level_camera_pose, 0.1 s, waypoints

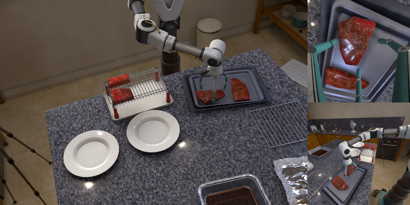R 242 1235 1219, 1 100 0, 8 0 100, 132, tips 0 -73 199, 62 36 200, -63 36 200. Base. Camera 1258, -5 73 68, 100 7 0
R560809555501600500508500600132t500500500i500500500m500500500 B500500500

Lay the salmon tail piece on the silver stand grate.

R560809561501600500484500599132t500500501 B500501500
